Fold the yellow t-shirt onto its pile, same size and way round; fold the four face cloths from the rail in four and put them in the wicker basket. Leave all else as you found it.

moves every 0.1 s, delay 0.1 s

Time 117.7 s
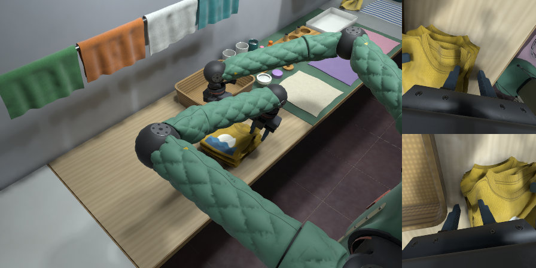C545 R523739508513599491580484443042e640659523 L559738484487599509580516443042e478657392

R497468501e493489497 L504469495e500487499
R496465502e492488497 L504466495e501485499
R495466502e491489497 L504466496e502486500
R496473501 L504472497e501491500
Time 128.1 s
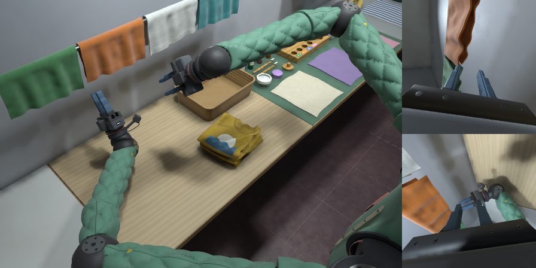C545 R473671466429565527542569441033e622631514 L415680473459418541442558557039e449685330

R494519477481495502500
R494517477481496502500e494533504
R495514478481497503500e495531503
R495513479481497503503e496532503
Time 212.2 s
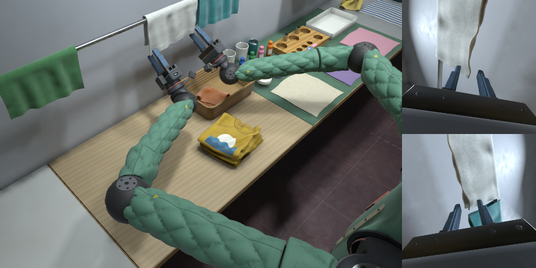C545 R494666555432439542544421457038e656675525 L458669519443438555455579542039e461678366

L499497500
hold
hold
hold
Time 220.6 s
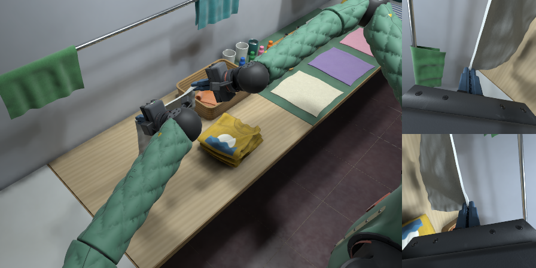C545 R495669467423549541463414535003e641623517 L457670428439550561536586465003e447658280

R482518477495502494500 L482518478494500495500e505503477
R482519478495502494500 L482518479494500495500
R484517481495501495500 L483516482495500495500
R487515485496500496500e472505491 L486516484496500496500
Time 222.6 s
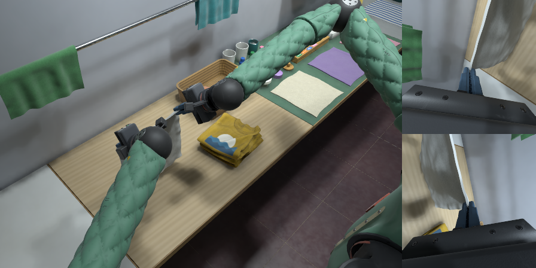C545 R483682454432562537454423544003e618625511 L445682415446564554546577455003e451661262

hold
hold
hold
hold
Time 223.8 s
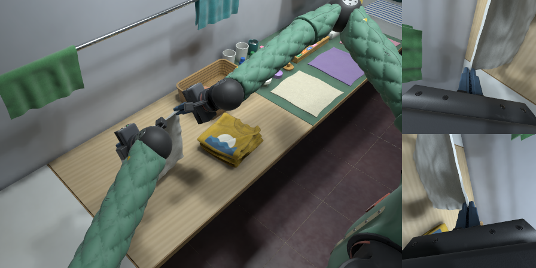C545 R483682454432562537454423544003e618625511 L445682415445564554546577455003e451661262

hold
hold
hold
hold
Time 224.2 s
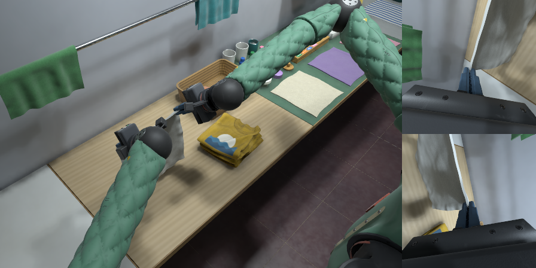C545 R483682454432562537454423544003e618625511 L445682415445564554546577455003e451661262

hold
hold
hold
hold
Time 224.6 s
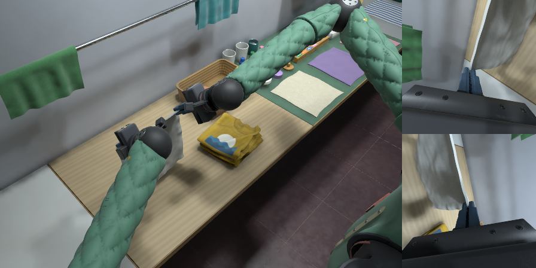C545 R483682454432562537454423544003e618625511 L445682415445564554546577455003e451661262

hold
hold
hold
hold
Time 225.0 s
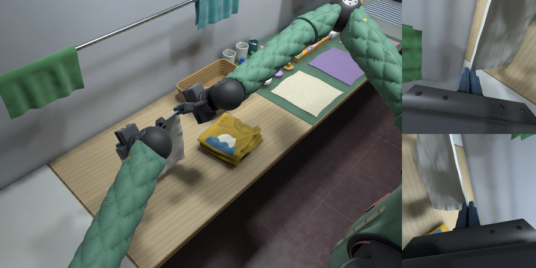C545 R483682454432562537454423544003e618625511 L445682415445564554546577455003e451661262

hold
hold
hold
hold
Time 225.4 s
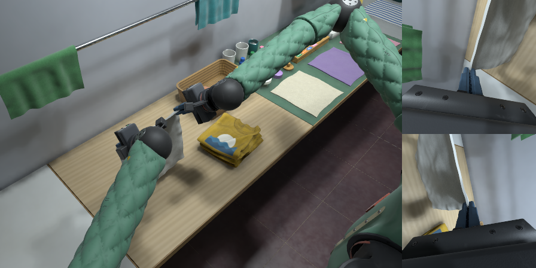C545 R483682454432562537454423544003e618625511 L445682415445564554546577455003e451661262

hold
hold
hold
hold
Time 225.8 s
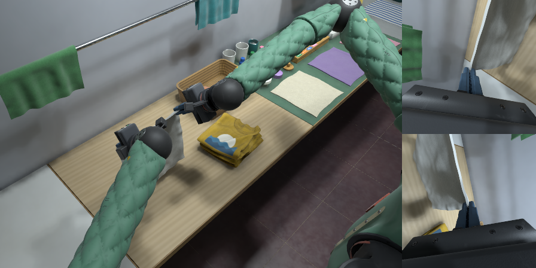C545 R483682454432562537454423544003e618625511 L445682415445564554546577455003e451661262

hold
hold
R502499500
R501501501499500499500 L500501501499500500500
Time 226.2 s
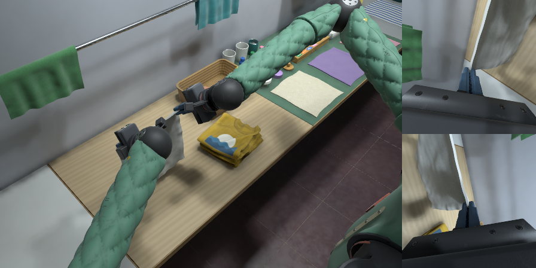C545 R483682454432562537454423544003e618625511 L445682415445564554546577455003e451661262

R499504502498501498500 L499504502498500498500
R497510504496501496500 L497509504496499496500
R495515506494500494500 L495513506494499495500
R493519509492500493500 L493518509492500493500
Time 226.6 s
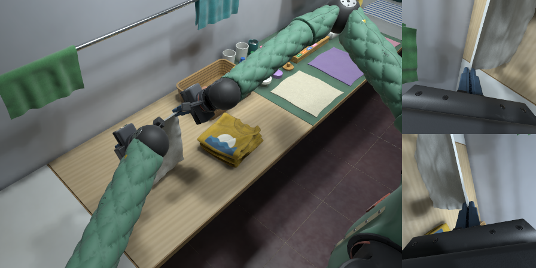C545 R482685455435567536451427547003e617626511 L444685416448568551549573453003e451661264

R491520510492500493500e490514500 L491519510492500492500
R490520512493500493500e489513499 L489519511493500493500
R489518512494500494500e488514499 L488518512494500494500
R488518514495500495500e488516499 L487517513495500495500
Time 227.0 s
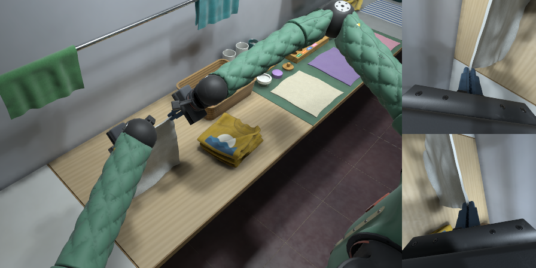C545 R477694460442576528444437554003e615630511 L439694421455578544556563446002e449662271

R487517515495500495500 L487516515495500496500
R487516516495500495500e490512499 L487516515495500496500e495503526
R487515516495500495500e486516498 L486515515495500495500
R487516515495500495500e485520498 L486515515495500495500
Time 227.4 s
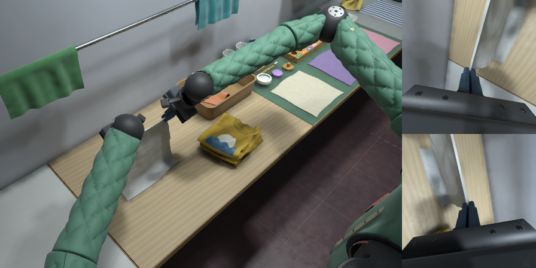C545 R471702466448582522440446559003e612635511 L433702427461584538560555441002e447663279

R487517515495500495500e484520497 L487516515495500495500
R486517515496501496500 L487517514496499496500
R487518514498501496500 L487517513497500497500
R488518513499501496500 L487518513497500497500
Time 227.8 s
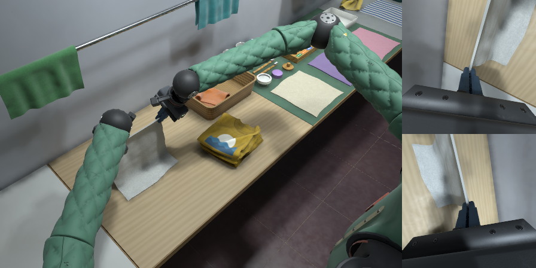C545 R465710472453587517437454562003e608640510 L426709433466588532564547439002e446664287

R488517514499501496500 L487517514497500497500
R488519514499501495500 L488517514497500498500
R488519514499501495500 L488518514497500498500
R490517512499501496500e480515491 L489517512497500498500
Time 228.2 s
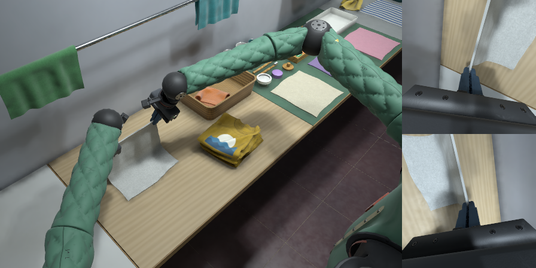C545 R459718478460590517435459563003e602645508 L420718439470591529565541436002e445667295

R492514510499501497500e483514492 L491514510498500498500
R494509506499501498500e483513492 L494509507
R497505503e487512494 L497505503499500499500
R500501502e491509496
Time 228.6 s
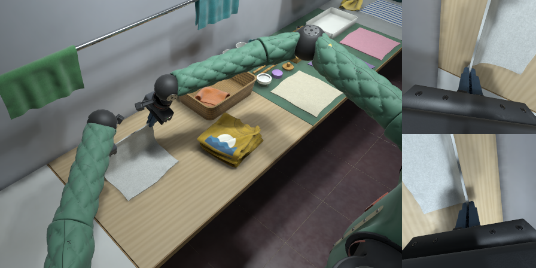C545 R455724482464592516434463565003e597649506 L416724442473592527566538435002e445669301

hold
hold
L501499500
hold
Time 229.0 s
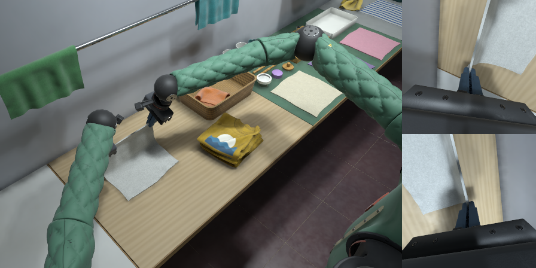C545 R455724482463592516434462565003e596649506 L416724442473593526566537435002e445669302

hold
hold
R503499499501500500500 L503498499501499501500
R505500497502501500500 L505499497501499502500
R508501494505501501500 L508502495503500503500
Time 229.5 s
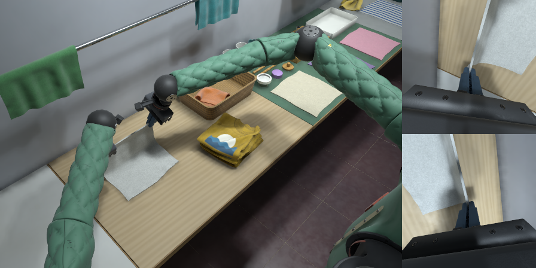C545 R455725482463592516434462565003e596649506 L416724442473593526566538436002e445670301

R510502492507501501500 L511504492504500504500
R512505490507502502500 L513506490504500505500
R512506489507502502500 L515507490505500505500e501507489
R513509490506502502500 L515509489504500504500e501507489
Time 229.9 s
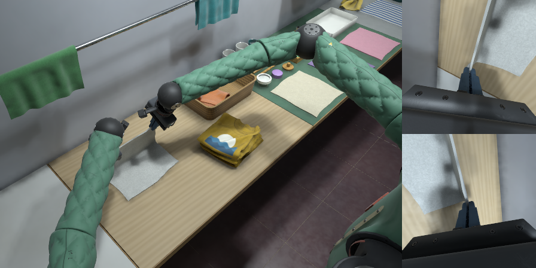C545 R458726479462589525436456563003e597647506 L420726440468589531564545438002e445671296

R513510489506501502500 L515510489504500504500e501507490
R513511490506501502500e494505497 L515511489504500504500
R513511490506502503500e494504497 L514510489504500504500
R512510490505502503500 L514510489504500504500
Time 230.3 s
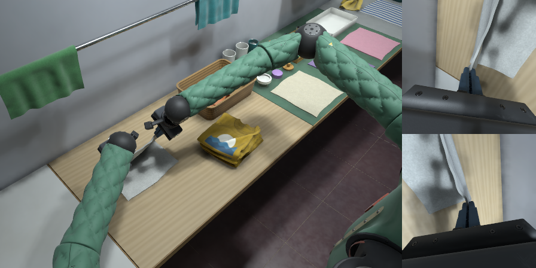C545 R463731475460585533439448560003e597647506 L426731435462585536561552441002e446673289

R513512489505501502500 L514511489504500504500
R512511490505501502500 L513511489504500504500
R512512490505501502500 L513512490503500504500
R512513490505501502500 L513512490503500503500
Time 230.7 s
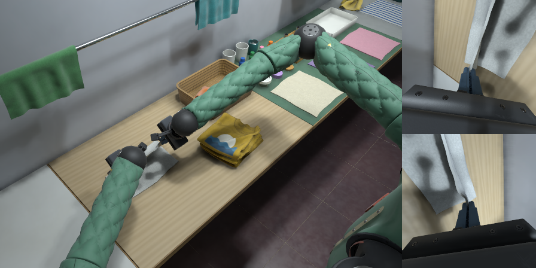C545 R468736470458581540442442557003e596648505 L431736430458581541558559444002e447676283

R512513490504501502500 L513513490503500503500
R512513489503501502500e493509497 L513513489503501503500
R511512490503501502500 L513512489502501503500
R511513490503501502500 L512513489502500502500
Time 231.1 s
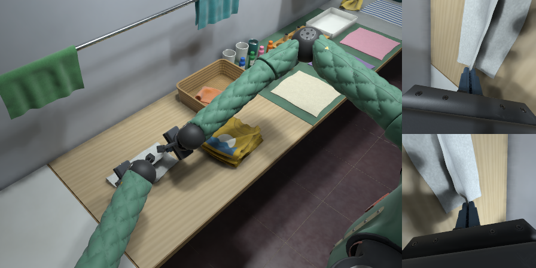C545 R472742466456578545444437554003e595650505 L436742426454577544555563446002e448680278

R511513490503501502500 L512513490502500502500
R511513491503501502500 L511513491502500502500
R509510492503500502500 L509510492502500502500
R507507495 L507507494502500502500
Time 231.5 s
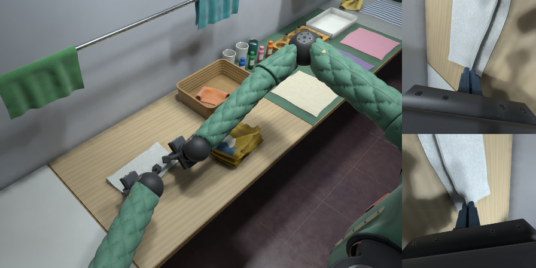C545 R476748462455575549446434552003e593654505 L440748422452575546554566448002e449683274

R505503497501500501500 L504504496
R503501499
hold
R501499500
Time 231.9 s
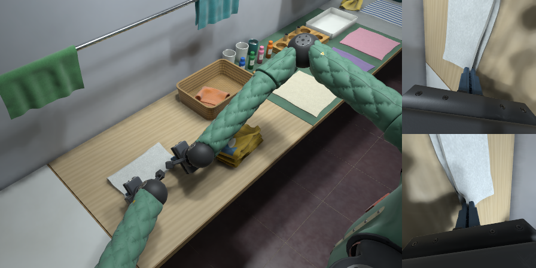C545 R478750461454573550447432551003e593655504 L442751420451573547553568449002e450685272

hold
hold
R501498500500501501510 L501498499500500501510
R501498499500501501512 L501498499500500501513
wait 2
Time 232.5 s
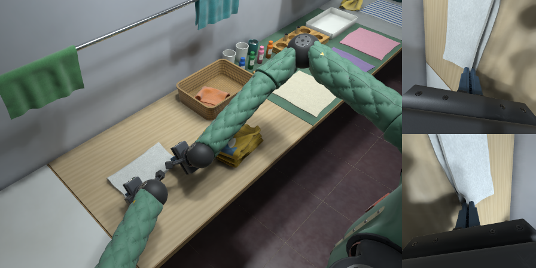C545 R478751461454573550448432552009e593656504 L441751420451573547552568449011e450685272

hold
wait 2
R502499500 L502498500
R504498498 L504497498
R507497495 L507496494
